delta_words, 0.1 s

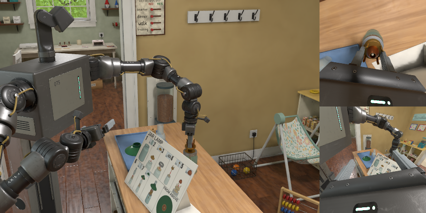R -233 471 1091, 24 7 97, 93 -31 -20, 110. L 157 760 1523, 0 100 0, -17 0 -99, 46. Camera 1712, 0 34 94, 100 1 0

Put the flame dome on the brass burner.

R right 0 L up 35 away 1 tipaway 0
